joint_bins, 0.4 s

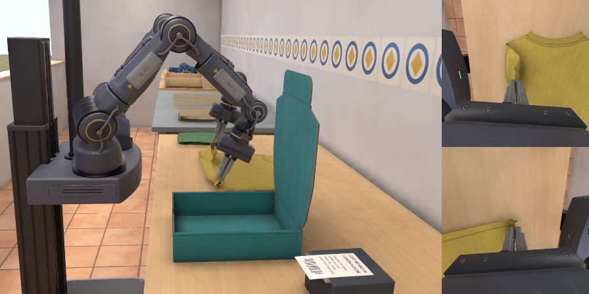R joints -17 46 -21 90 -4 71 95, 430 -191 43, -41 0 -91, -91 0 41, 3. L joints -29 45 -24 87 1 73 101, 451 116 89, -31 0 -95, 95 0 -31, 3. Torso joints 464. Base. Camera 260 -1449 458, 13 96 -25, 99 -12 3

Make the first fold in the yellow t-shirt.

136 144 130 103 132 154 124 0 142 154 131 90 133 150 122 0 128 128 128 128
